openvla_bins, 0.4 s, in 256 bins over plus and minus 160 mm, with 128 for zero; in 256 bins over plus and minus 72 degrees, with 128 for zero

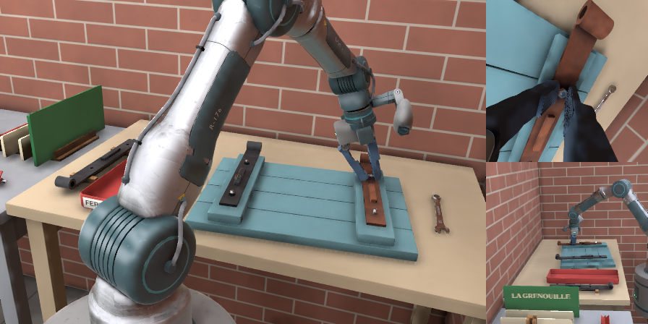R 309 29 1096, 32 87 37, 95 -27 -18, 14. Base. Camera 518, 4 -91 -41

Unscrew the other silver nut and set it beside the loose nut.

128 130 129 128 128 128 31 128 128 128
